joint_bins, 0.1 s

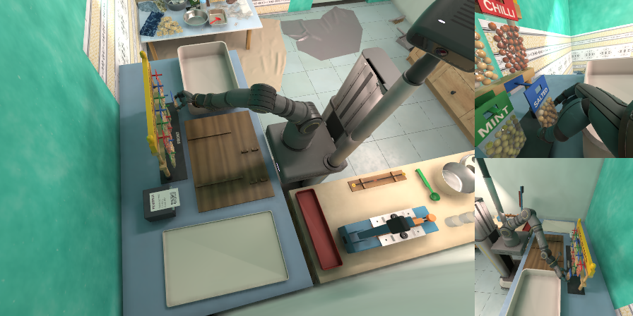R joints -4 47 -39 103 5 -22 93, 584 -299 88, 82 -1 -58, 2 -100 4, 31, tips 11 9 104, 13 68 105, 5 36 58. Torso joints 462. Base. Camera 489 485 1001, -13 -42 -90, -97 23 3

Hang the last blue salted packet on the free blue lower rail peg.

128 128 128 128 128 128 128 51 128 128 128 128 128 128 128 128 128 128 128 128 128
